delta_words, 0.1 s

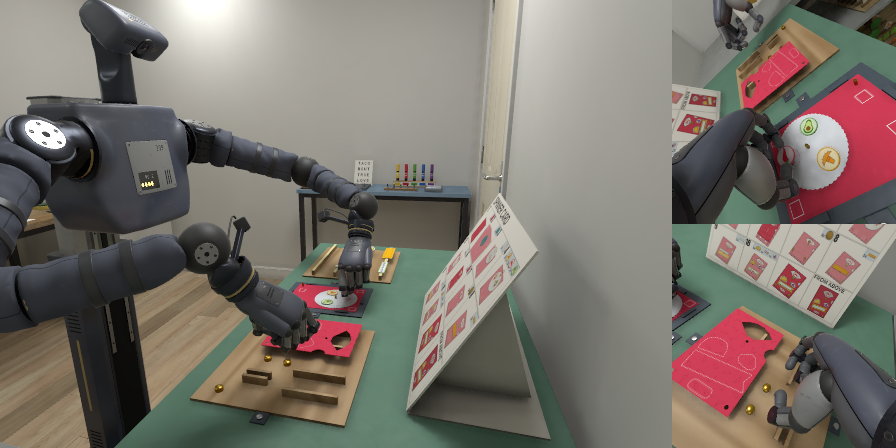R -93 353 603, -5 93 35, 99 9 -11, 17, tips 17 25 106, 17 70 107, 7 44 75, -10 40 66, -21 39 60. L 25 396 878, 0 100 0, 26 0 97, 12, tips 17 -28 107, 18 -65 108, 7 -45 63, -10 -43 56, -22 -42 51. Camera 412, 0 24 97, 100 2 0

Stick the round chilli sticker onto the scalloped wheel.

R right 0 open 1t500500500i500499500m500500500r500500500l500500500 L right 1 down 4 near 2 tipaway 0 close 12t500497499i500504498m500500500r500500501l500500500
